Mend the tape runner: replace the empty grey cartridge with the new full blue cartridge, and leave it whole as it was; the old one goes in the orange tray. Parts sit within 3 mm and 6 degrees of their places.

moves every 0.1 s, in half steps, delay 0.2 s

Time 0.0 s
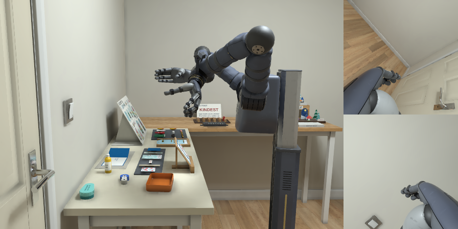C509 R495514620441511420420486558096t515488623i521606624m504606625r487607622l472604602e545489717 L505534532419532451441461571096t515512623i521394624m504394625r487393622l472396602e575482520

hold
Lm500502500
Li498500500m500519499r500511501l500502501
Li496500500m500544485r500542494l502524507
Li495500500m502556462r502564467l506554496
Li496500500m502543456r503553448l507562468
Lm502520467r502526452l504540454
Ll502514464
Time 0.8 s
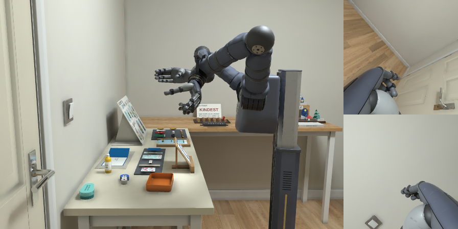C509 R495514620441511420420486558096t515488623i521606624m504606625r487607622l472604602e545489717 L505534532419532451441461571074t515512623i516395624m505452592r489456593l477448599e575482520

Lm500502493r500500492
Lm500500495l501500497
Rm500498500 Lr500499499l501500498
Ri498500500m500481499r500489501l500498501 Ll501500498
Ri496500500m500456485r500458494l502476507
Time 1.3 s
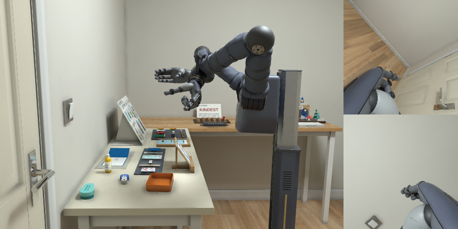C509 R495514620441511420420486558096t515488623i521606624m504606625r487607622l472604602e545489717 L505534532419532451441461571072t515512623i515395624m506457574r490460567l479462563e575482520

Ri495500500m502444462r502436467l506446496 Ll500500498
Ri496500500m502457456r503447447l507438468
Rm502480467r502475452l504460454
Rl502486464 Ll500499499
Rm500498493r500500493
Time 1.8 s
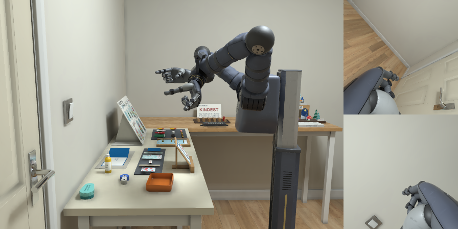C509 R495514620441511420420486558072t515488623i516605624m506544582r490540574l478539578e545489717 L505534532419532451441461571072t515512623i515395624m506457574r490460566l479462561e575482520

Rm500500495r500500498l501500497
Rl501500498 B500500503
Rr500500499l501500498 B500500511
B500500522
Rl500500498 L502500498 B500500532
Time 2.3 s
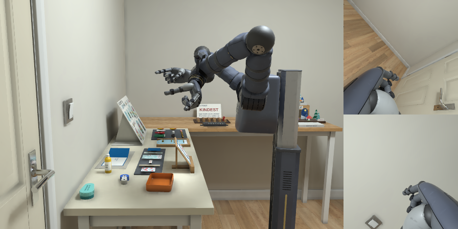C509 R495514619442511419419486557072t515488623i515605624m506544574r490540567l479538562e544489716 L507534531420532450440461570072t515512623i515395624m506457574r490460566l478461560e577482520

R501500496 L503500496 B500500542
B500500551
Rl500501499 B500500559
R502500498 L502500498 B500500565
B500500571
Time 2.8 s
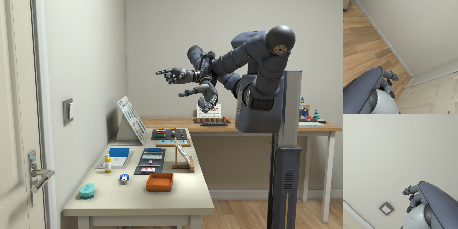C509 R499515599456511411410486542072t515488623i515605624m506544574r490540566l479538560e531489703 L526534514429532437429461559072t515512623i515395624m506457574r490460566l478461560e596482515

B500500575
B500500578
B500500579
R500498500 B500500579
B500500577
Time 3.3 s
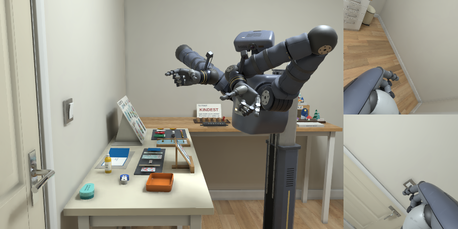C509 R514515567483511402402486515072t515488623i515605624m506544574r490540566l478539560e514489676 L564534493450532420416461536072t515512623i515395624m506457574r490460566l478461560e631482515

B500500573
B500500569
B500500563
B500500556
B500500547
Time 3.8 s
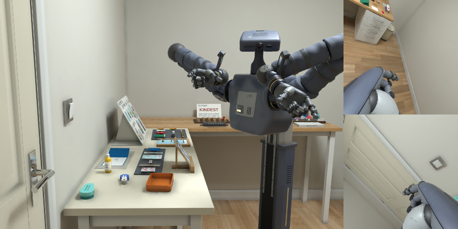C509 R536514543510511401402486488072t515488623i515605624m506544574r490540566l478539560e506489647 L603534485474532409409461512072t515512623i515395624m506457574r490460566l478461560e662482524

L498500502 B500500538
R497500504 B500500529
B500500519
L498498502
R498500502 L496498501 B507500501
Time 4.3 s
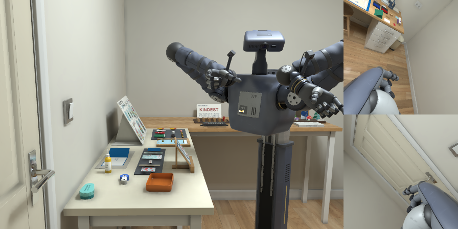C509 R549514533524511403404486475072t515488623i515605624m506544574r490540566l478539560e505489633 L623535485486532406408461500072t515512623i515395624m506457574r490460566l478461560e676482532

B519500499
B533500499
B545500500
B553500500
B558500500
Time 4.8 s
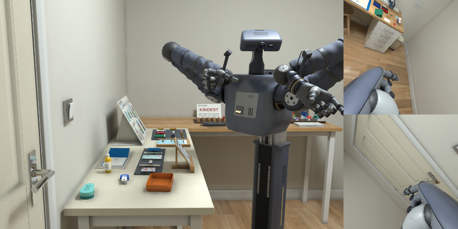C509 R539514525524511403404486475072t515488623i515605624m506544574r490540566l478539560e495489625 L614534477486532406408460500072t515512623i515395624m506457574r490460566l478461560e666482523

L500500500 B559500500
B557500500
B550500500
B540500500
B528500500
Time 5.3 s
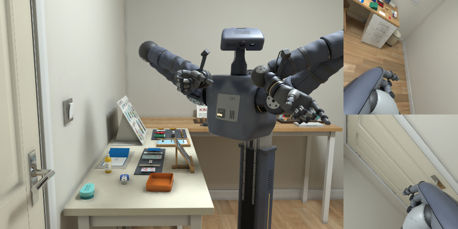C509 R513515503524511404404487475072t515488623i515605624m506544574r490540566l478539560e472489605 L587535455487533406408461500072t515512623i515395624m506457574r490460566l478461560e643482503

B514500500
B503500496
B499500487
B499500474
B501500461
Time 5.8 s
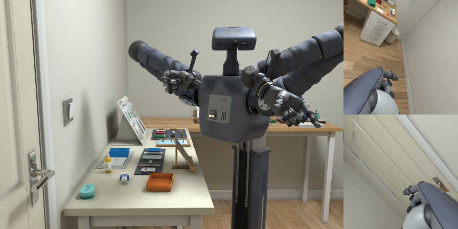C509 R508514501522511403404486476072t515488623i515605624m506544574r490540566l478539560e466489601 L582534452485532407408460501072t515512623i515395624m506457574r490460566l478461560e635482497

R490502498 L490500498 B502500450
B502500441
R499500504 B501500434
R503498507 B501500429
L502500502 B502500426
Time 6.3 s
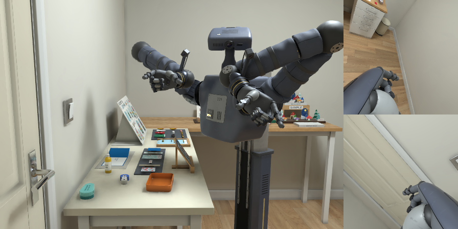C509 R489515516503511401401487496072t515488623i515605624m506544574r490540566l478539560e468489623 L551534453467532411410461519072t515512623i515395624m506457574r490460566l478461560e613482487

B502500424
B502500425
B502500428
B501500433
B501500440
